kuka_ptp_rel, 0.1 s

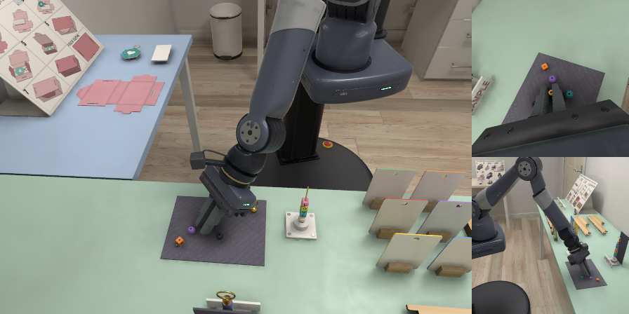R joints 42 60 83 98 -16 102, 472 -445 19, 23 -57 -79, -92 -38 0, 11. Torso joints 480. Camera 819 -419 566, -69 9 -72, 18 98 -4

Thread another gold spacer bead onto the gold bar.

GRIP(7.7)
